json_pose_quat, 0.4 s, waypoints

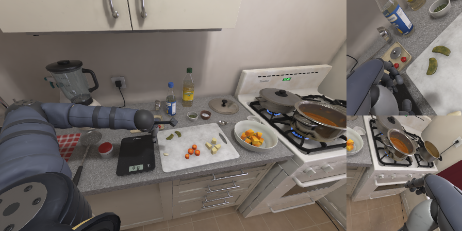R 465 -396 1263, 0 0 -100, 100 0 0, 96, tips 15 -12 123, 21 106 124, 4 106 125, -13 107 122, -28 104 102. L 462 357 991, 1 1 -100, -85 -52 -1, 18, tips 17 -24 106, 17 -70 108, 6 -43 74, -10 -40 66, -21 -39 59. Base. Head 32 38. Camera 123 46 1474, 67 42 -61, 53 -85 0
{"right": {"position": [0.465, -0.396, 1.263], "rotation": [0.000, -0.707, -0.708, 0.000], "gripper": 0.096, "thumb": [0.015, -0.012, 0.123], "index": [0.021, 0.106, 0.124], "middle": [0.004, 0.106, 0.125], "ring": [-0.013, 0.107, 0.122], "little": [-0.028, 0.104, 0.102]}, "left": {"position": [0.462, 0.357, 0.991], "rotation": [0.005, -0.873, 0.488, -0.001], "gripper": 0.018, "thumb": [0.017, -0.024, 0.106], "index": [0.017, -0.070, 0.108], "middle": [0.006, -0.043, 0.074], "ring": [-0.010, -0.040, 0.066], "little": [-0.021, -0.039, 0.059]}, "base": [0.000, 0.000, 0.000], "head": [0.558, 0.662]}

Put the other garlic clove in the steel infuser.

{"right": {"position": [0.464, -0.397, 1.262]}, "left": {"position": [0.432, 0.298, 0.974], "rotation": [0.003, -0.845, 0.535, 0.000], "ring": [-0.010, -0.039, 0.065]}, "base": [0.001, 0.000, -0.001]}
